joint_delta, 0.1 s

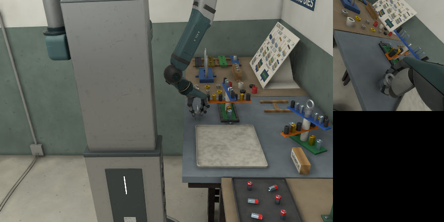R joints 67 84 127 -68 0, 192 -275 32, 0 0 -100, 38 -92 0, 19, tips 15 29 124, 24 64 126, 7 64 125. Torso joints 932. Base. Camera -1009 -222 662, 89 6 -46, 5 -100 -4

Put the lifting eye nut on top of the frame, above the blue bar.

R501476520504499485t501509498i499495499m500496498 B500500500
